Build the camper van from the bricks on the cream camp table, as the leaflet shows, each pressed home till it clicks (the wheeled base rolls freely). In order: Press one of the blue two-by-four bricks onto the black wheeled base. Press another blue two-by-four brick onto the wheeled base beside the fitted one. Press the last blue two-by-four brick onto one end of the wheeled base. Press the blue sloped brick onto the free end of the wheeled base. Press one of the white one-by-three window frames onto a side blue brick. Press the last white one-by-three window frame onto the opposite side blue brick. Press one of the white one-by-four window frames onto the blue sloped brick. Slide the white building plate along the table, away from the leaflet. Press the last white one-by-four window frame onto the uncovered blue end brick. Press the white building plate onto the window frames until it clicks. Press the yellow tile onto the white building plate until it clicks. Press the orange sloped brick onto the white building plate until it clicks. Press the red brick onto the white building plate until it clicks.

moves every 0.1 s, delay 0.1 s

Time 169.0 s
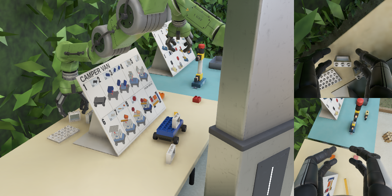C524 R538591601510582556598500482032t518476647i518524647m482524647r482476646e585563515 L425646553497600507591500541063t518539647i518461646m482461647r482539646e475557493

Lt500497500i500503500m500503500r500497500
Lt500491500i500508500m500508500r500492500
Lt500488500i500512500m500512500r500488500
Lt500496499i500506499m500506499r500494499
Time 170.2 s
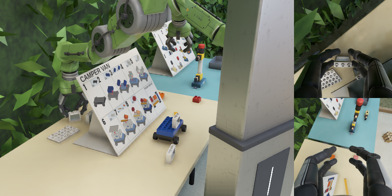C524 R538591601510582556598500482032t518476647i518524647m482524647r482476646e585563515 L425646553497600507591500541026t518523646i518481645m482470647r482530647e475557493

Lr500494500
L501498499m500507499r500493499
L501494499m500508499
L501488499m500508498r500492498
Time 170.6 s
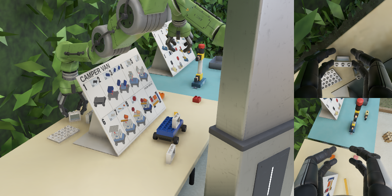C524 R538591601510582556598500482032t518476647i518524647m482524647r482476646e585563515 L425646553497600507591500541036t518526646i518474646m482470648r482530648e475557493

L501479500m500509498r500491498
L502469500500498501500
L504458501501496501500m500510497r500490497
L507451501501495501500
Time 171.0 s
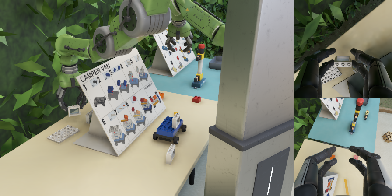C524 R538591601510582556598500482032t518476647i518524647m482524647r482476646e585563515 L425637553496600507591500542036t518526646i518474646m482470648r482530648e477558491

L509448501501494502500m500511497r500489497
L510447501502494502500
L512447500502494502500m500512497r500488497
L514448499502494502500m500513497r500487497
